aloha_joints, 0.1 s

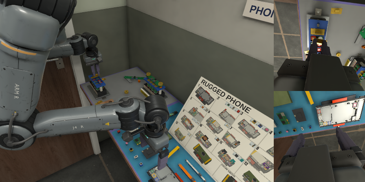R joints -29 -9 17 124 7 -94 -27, 240 -330 926, 0 0 -100, 0 -100 0, 94. L joints -29 5 0 123 19 -92 68, 270 298 923, 4 6 -100, 100 -9 3, 15. Torso joints 606. Base. Camera 0 -640 1497, 40 69 -60, 86 -51 -2
[-0.507, 0.083, -0.002, 2.142, 0.338, -1.601, 1.186, 0.16, -0.510, -0.164, 0.300, 2.172, 0.123, -1.639, -0.464, 1.00, 0.606, 0.000, 0.000, 0.000]

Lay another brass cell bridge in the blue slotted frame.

[-0.523, 0.112, -0.033, 2.135, 0.372, -1.578, 1.267, 0.12, -0.510, -0.164, 0.300, 2.172, 0.124, -1.639, -0.464, 1.00, 0.606, 0.000, 0.000, 0.000]
